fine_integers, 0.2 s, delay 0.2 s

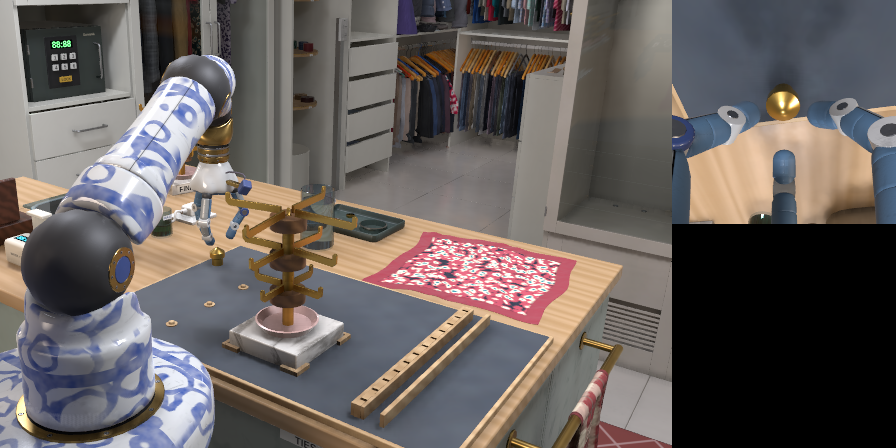R 597 307 77, 0 1 -100, -78 62 0, 39, tips 0 -28 146, 24 14 147, -24 14 147. Base. Camera -376 -604 572, 79 51 -34, 55 -83 3
59679,30720,7698,-13639,28251,80,3898,0,-2766,14630,2363,1364,14653,-2376,1389,14683,0,0,0

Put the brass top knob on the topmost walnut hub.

59749,30453,6898,-13624,28236,86,3920,0,-2842,14638,2376,1362,14649,-2386,1355,14648,13,-2,-2
